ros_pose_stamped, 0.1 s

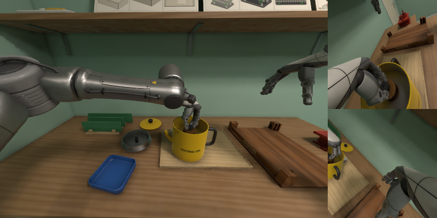R 409 -537 292, 0 0 -100, 100 0 0, 104, tips 9 -10 133, 25 112 135, 7 113 135, -11 113 131. L 509 -233 149, 0 1 -100, -42 91 1, 19, tips 15 -30 134, 26 -65 136, 8 -65 135, -12 -47 60. Base. Head -14 24. Camera 143 -25 411, 89 -22 -41, -24 -97 0
right_pose: {position: {x: 0.4089, y: -0.5372, z: 0.2916}, orientation: {x: -0.707, y: -0.707, z: 0.000, w: 0.002}}
right_gripper: {position: 0.1037}
right_thumb: {thumb_x: 0.0088, thumb_y: -0.0100, thumb_z: 0.1331}
right_index: {index_x: 0.0249, index_y: 0.1123, index_z: 0.1349}
right_middle: {middle_x: 0.0065, middle_y: 0.1127, middle_z: 0.1353}
right_ring: {ring_x: -0.0114, ring_y: 0.1131, ring_z: 0.1313}
left_pose: {position: {x: 0.5094, y: -0.2335, z: 0.1490}, orientation: {x: 0.215, y: -0.977, z: -0.005, w: 0.001}}
left_gripper: {position: 0.0186}
left_thumb: {thumb_x: 0.0153, thumb_y: -0.0303, thumb_z: 0.1337}
left_index: {index_x: 0.0259, index_y: -0.0655, index_z: 0.1356}
left_middle: {middle_x: 0.0075, middle_y: -0.0647, middle_z: 0.1348}
left_ring: {ring_x: -0.0115, ring_y: -0.0469, ring_z: 0.0603}
base: {forward: 0.0000, left: 0.0000, turn_left: 0.000}
head: {pan: -0.243, tilt: 0.419}

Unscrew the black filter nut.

right_pose: {position: {x: 0.4091, y: -0.5373, z: 0.2916}, orientation: {x: -0.707, y: -0.707, z: 0.000, w: 0.002}}
left_pose: {position: {x: 0.5093, y: -0.2329, z: 0.1480}, orientation: {x: 0.438, y: -0.899, z: 0.000, w: -0.001}}
left_gripper: {position: 0.0035}
left_thumb: {thumb_x: 0.0173, thumb_y: -0.0567, thumb_z: 0.1238}
left_index: {index_x: 0.0237, index_y: -0.0508, index_z: 0.1297}
left_middle: {middle_x: 0.0064, middle_y: -0.0519, middle_z: 0.1289}
left_ring: {ring_x: -0.0111, ring_y: -0.0463, ring_z: 0.0601}
base: {forward: 0.0000, left: 0.0001, turn_left: 0.000}
head: {pan: -0.246, tilt: 0.421}
